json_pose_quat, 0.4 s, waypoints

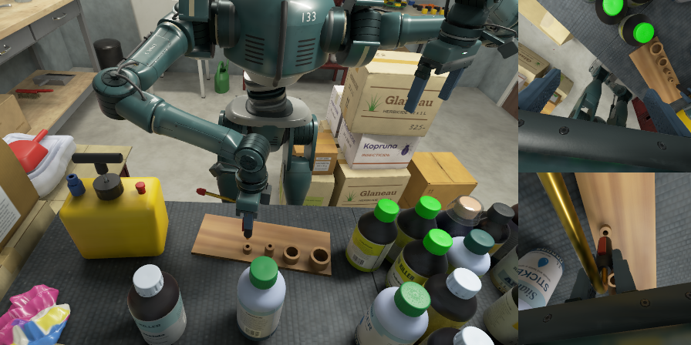R 431 -64 150, 0 0 -100, -99 15 0, 21. L 327 307 438, 1 0 -100, 52 -85 0, 110. Base. Camera 908 -79 731, -75 5 -66, 1 100 6
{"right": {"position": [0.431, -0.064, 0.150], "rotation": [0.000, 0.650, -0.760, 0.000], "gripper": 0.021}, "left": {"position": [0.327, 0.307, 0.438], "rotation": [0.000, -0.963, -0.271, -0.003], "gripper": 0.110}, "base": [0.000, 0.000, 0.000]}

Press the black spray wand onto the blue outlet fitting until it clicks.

{"right": {"position": [0.430, -0.088, 0.242], "rotation": [0.000, 0.663, -0.748, -0.002], "gripper": 0.000}}
